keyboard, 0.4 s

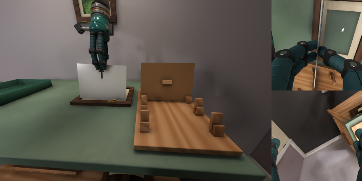R 306 -96 -54, 0 100 1, -83 0 56, 126, tips 0 -75 146, 12 74 147, -12 74 147. L -121 43 330, -3 97 -25, 3 25 97, 0, tips 0 9 145, 12 -5 146, -12 -5 146. Base. Head 25 23. Camera 981, 0 39 92, 100 0 0

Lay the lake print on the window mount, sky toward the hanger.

L> a2 f2 s2 l1
